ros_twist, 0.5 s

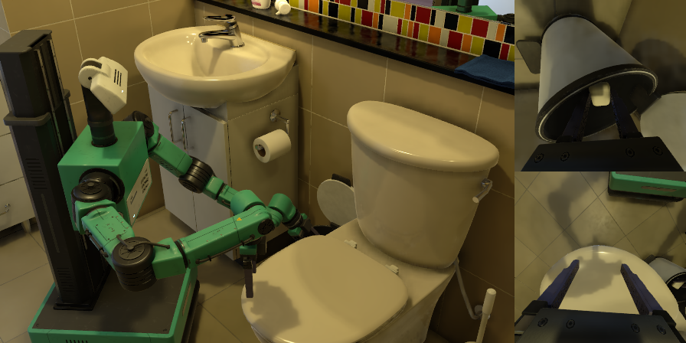R 454 -214 482, 0 0 -100, 0 100 0, 80. L 642 254 215, 60 6 -80, 37 86 34, 37. Camera 585 -1274 1457, -8 85 -52, 100 8 -3

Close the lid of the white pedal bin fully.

right_twist: {linear: {x: 0.000, y: 0.000, z: 0.000}, angular: {x: 0.00, y: 0.00, z: 0.00}}
right_gripper: {position: 0.080}
left_twist: {linear: {x: 0.003, y: 0.001, z: -0.002}, angular: {x: 0.00, y: 0.00, z: 0.00}}
left_gripper: {position: 0.058}
